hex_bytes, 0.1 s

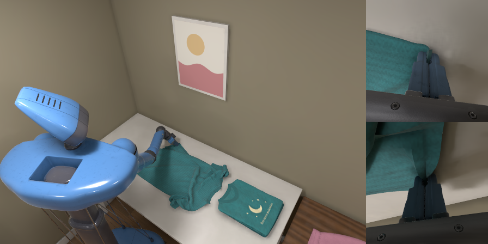R -168 1467 1486, 47 86 19, -46 6 89, 6. L -468 1471 1234, 11 99 2, -79 7 61, 5. Base. Camera 2286, -5 64 77, 100 8 0

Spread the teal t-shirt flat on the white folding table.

7F87FE804800800800FFF800800800800800800FFF800800800
